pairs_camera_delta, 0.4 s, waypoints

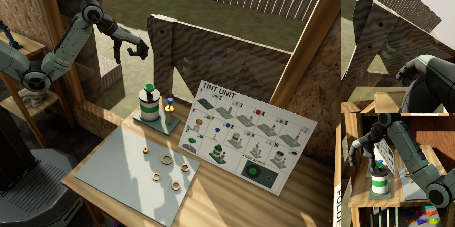R -180 -250 1001, -2 70 71, 90 -29 31, 90, tips 19 1 149, 31 111 150, 8 111 150, -13 48 80. Camera 770, 5 -71 -70

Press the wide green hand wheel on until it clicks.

done
